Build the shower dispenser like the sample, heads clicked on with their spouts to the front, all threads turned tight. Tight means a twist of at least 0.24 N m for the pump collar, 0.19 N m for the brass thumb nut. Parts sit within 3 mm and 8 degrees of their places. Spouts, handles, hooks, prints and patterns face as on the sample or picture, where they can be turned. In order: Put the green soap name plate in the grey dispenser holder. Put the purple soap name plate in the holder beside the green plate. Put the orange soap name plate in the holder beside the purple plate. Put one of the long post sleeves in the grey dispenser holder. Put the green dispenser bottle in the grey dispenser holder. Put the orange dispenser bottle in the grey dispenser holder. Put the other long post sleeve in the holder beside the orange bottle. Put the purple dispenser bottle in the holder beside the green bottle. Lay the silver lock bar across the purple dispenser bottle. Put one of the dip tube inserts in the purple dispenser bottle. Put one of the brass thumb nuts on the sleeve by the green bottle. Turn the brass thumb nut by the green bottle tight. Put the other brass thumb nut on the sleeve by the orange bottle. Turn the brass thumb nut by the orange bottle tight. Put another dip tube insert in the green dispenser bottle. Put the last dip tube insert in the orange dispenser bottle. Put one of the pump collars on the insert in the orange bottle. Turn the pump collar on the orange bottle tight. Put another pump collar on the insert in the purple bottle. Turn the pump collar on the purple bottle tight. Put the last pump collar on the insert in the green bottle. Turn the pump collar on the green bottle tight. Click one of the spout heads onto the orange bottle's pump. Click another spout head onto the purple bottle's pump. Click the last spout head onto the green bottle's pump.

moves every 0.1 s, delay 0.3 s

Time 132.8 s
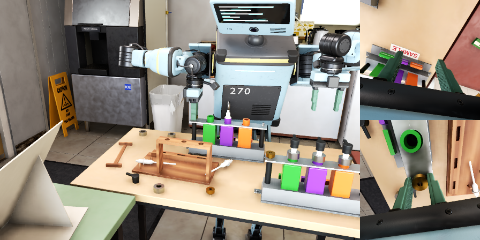C521 R513611553500600499479499402027e445556590 L621588507500600500599500488062e688548544

hold
R500500500500496500500
R500500500500477500500
R500500500500456500500
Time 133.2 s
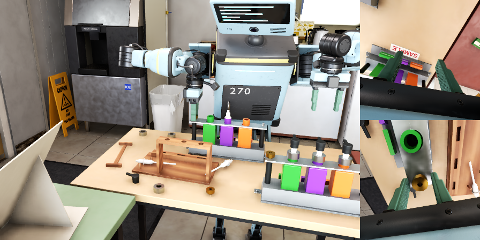C521 R513612553500600499479499402040e445556590 L621588507500600500599500488062e688548544

R500500500500445500500e500501500
R500500500500443500500
R500500500500443500500
R500500500500444500500e501501499
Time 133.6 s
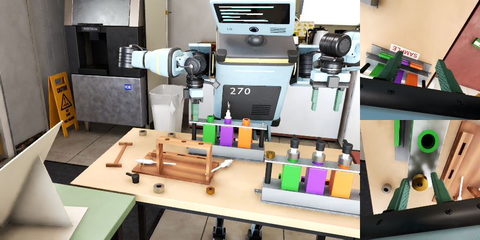C521 R513612553500600499533500406040e445557590 L621588507500600500599500488062e688548544

R500500499500444500500
R500500500500444500500
R500501500500444501500
R500500500500443501500e500500499
